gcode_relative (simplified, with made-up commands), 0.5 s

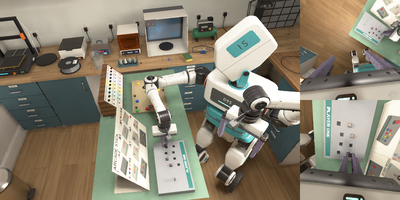R 461 -168 900, -1 0 -100, 77 -64 0, 13. L 404 176 1224, 0 0 -100, 0 -100 0, 128. Base. Camera 924 288 1951, -45 -53 -72, -71 70 -7

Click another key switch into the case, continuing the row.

T1 G91 G1 X18.5 Y25.8 Z-8.0 A-0.3 B-0.2 C0.4 S0.0
